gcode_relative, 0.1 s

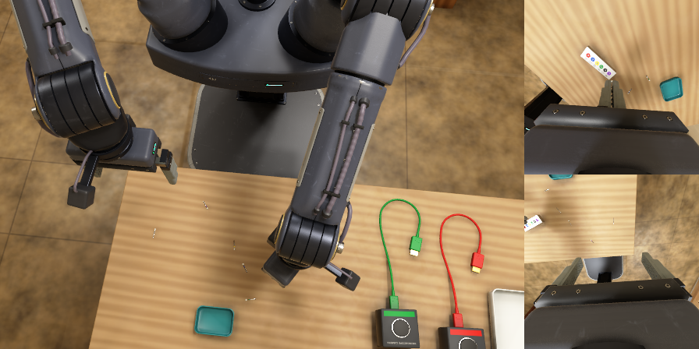R 484 -137 1024, 0 0 -100, 0 -100 0, 110. L 567 119 878, -5 -6 -100, 83 -55 -1, 2. Camera 709 87 1672, -35 -4 -94, -10 99 0

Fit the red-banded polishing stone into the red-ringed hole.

T2 G91 G1 X-6.7 Y10.6 Z-1.0 A4.2 B-3.3 C-4.3 S0.0
